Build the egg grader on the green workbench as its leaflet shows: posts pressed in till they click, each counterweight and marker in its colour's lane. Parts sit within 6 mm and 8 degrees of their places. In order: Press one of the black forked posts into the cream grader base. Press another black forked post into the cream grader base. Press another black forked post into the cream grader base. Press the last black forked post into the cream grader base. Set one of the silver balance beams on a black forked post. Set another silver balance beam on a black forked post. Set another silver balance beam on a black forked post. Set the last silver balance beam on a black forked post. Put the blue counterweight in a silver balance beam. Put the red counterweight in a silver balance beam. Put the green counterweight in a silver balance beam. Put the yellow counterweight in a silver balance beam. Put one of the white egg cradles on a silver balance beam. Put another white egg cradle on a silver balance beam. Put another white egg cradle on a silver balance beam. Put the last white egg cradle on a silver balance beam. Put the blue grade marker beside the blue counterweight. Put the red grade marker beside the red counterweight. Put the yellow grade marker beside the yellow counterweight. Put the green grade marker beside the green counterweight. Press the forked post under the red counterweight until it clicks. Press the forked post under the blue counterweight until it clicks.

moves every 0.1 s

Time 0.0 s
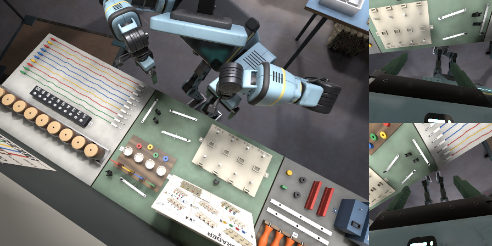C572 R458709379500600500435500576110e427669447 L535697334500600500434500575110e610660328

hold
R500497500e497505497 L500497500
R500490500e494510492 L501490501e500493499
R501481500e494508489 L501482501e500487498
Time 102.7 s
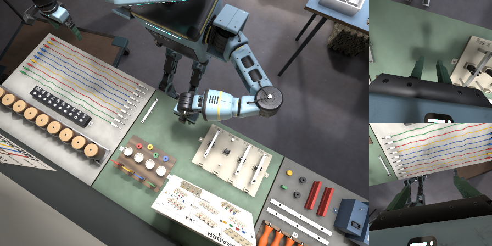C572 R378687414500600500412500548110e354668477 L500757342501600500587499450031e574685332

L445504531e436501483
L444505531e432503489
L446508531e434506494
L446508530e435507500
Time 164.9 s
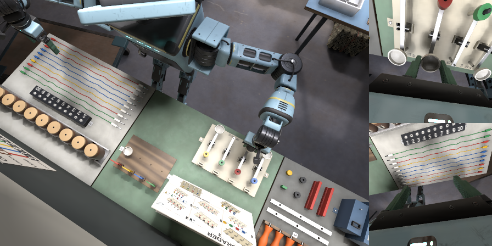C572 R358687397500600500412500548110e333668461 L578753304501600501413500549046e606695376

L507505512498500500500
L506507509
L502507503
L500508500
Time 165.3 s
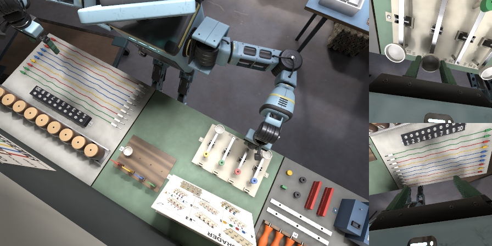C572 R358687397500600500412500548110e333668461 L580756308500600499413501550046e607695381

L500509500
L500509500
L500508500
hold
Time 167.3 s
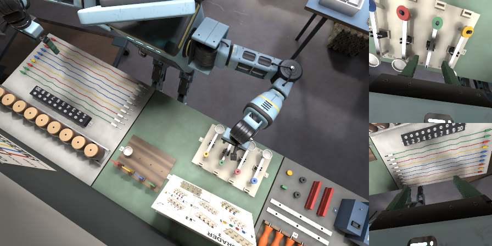C572 R357687397500600500412500548110e333668461 L551748307501600499413502549058e603693367

L440500499
L439500499
L440501499
L440502499501500501500
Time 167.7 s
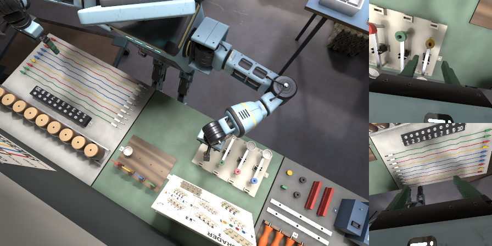C572 R358687397500600500412500548110e333668461 L525749306501600499413502549058e594690347

L441503498e463490454
L441504498
L441503498
L441505500
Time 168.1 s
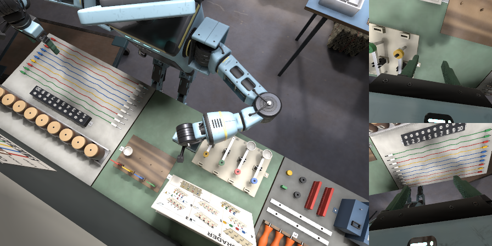C572 R357687397500600500412500548110e333668461 L500750306501600500413501549058e576686328

L440504499
L440505498
L440506498e444498476
L441506499e444498481
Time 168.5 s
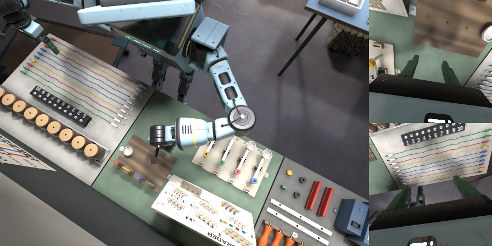C572 R358687397500600500412500548110e333668461 L473753305501600500413501549058e552686315

L441506499e444501486
L441508499e443505490
L442509498e444506495
L443511499e443508499
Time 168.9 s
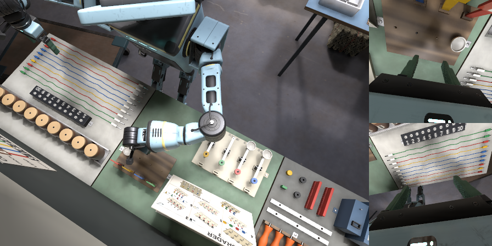C572 R358687397500600500412500548110e333668461 L448756305501600500413501549058e526687310

L446512498e447509503
L454516499e453512506
L467516498e467511506
L481515498e480509504
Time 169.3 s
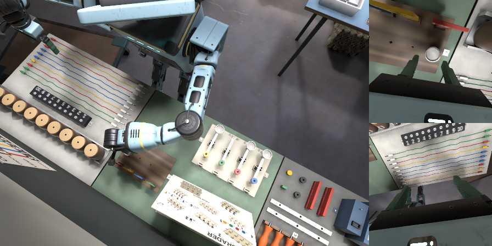C572 R357687397500600500412500548110e333668461 L430763304501600500413501549058e506691312

L493512499
hold
hold
hold
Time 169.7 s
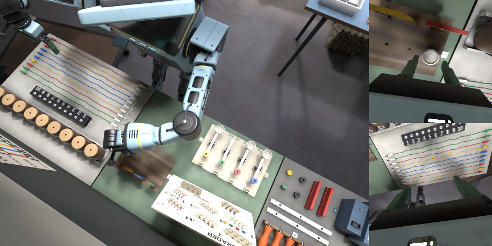C572 R358687397500600500412500548110e333668461 L429765304501600499413501549058e503693313

L500509500
L500518500501500500500
L501519500
L501515499
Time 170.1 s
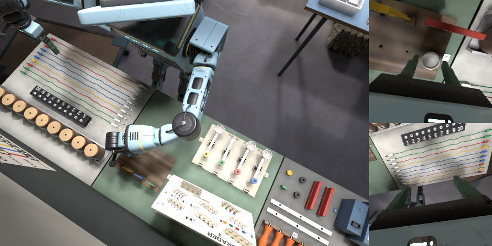C572 R357687397500600500412500548110e333668461 L429771304501600500413501549058e503697313

L500510500
L500506500500500500460
L500502500500500501460
L500500500500500501460
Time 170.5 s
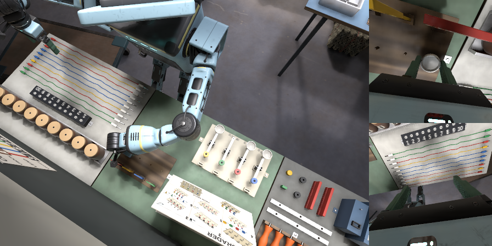C572 R357687397500600500412500548110e333668461 L429773304500600500413500549047e503698313

L500500500500500500490
L500498500500500500490
L501490500500500500490
L503480500
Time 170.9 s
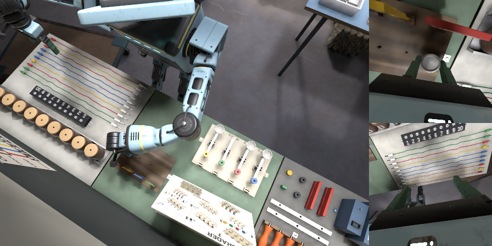C572 R357687397500600500412500548110e333668461 L429771304500600500413500549047e503698313

L515478501e516484495
L529480502
L543482503
L552484505
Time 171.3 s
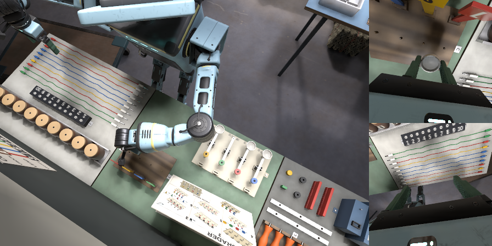C572 R357687397501600500412501548110e333668461 L444762305500600500413500549047e516691311

L556487505
L557489505e557490504
L558491505e556490508
L558492505
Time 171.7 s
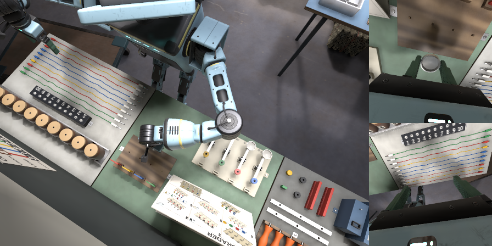C572 R358687397501600500412501548110e333668461 L468757307500600500413500549047e541687312

L558494505
L559492504
L558492505
L558493505
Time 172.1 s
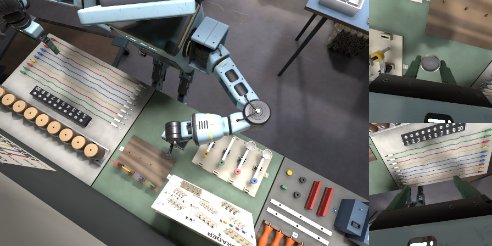C572 R358687397500600500412501548110e333668461 L493754310500600500413500549047e566687321

L558494505
L558495505
L558495505500500499500
L558495505
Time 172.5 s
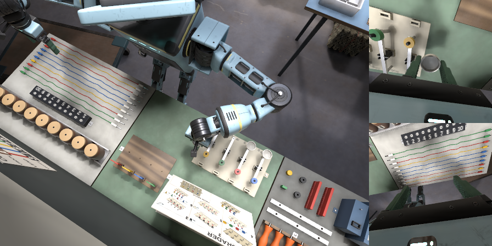C572 R358687397500600500412501548110e333668461 L519751312500600500413500549047e587689339

L558495504
L558496505e530508550
L558497505e526510550
L557498505e521511549
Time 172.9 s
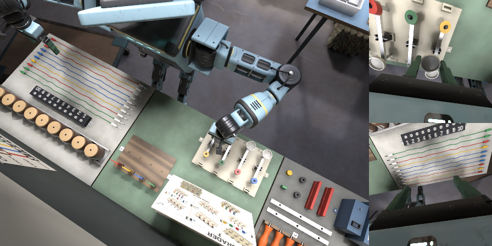C572 R357687397500600500412500548110e333669460 L544750314500600501413500549047e601693361

L550500504e513508540
L542504504e508505531
L528509502500500499500e504503519
L515511501
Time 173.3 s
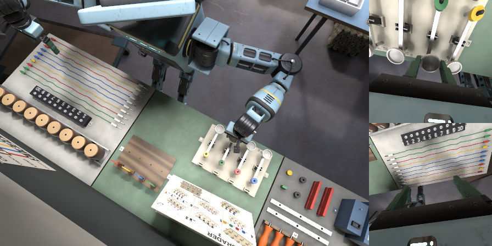C572 R358687397500600500412500548110e333668461 L559752315500600501413500550047e606695376

L506508500
hold
hold
hold
L504502507
